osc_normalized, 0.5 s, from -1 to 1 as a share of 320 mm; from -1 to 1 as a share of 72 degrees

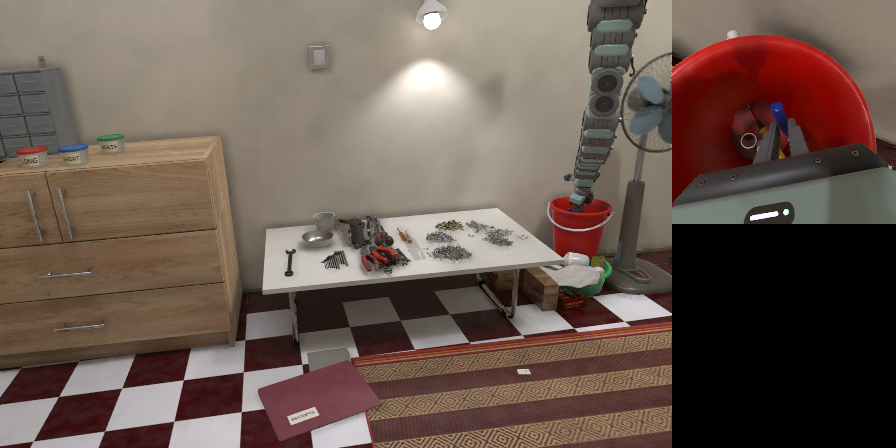R 539 -214 264, 37 -17 -92, 51 -79 35, 16. Base. Camera -1467 1013 1065, 94 -7 -34, -10 -99 -6

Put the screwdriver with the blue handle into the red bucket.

[-0.036, -0.004, -0.181, 0.012, 0.047, 0.008, 1.00, 0.000, 0.000, 0.000]
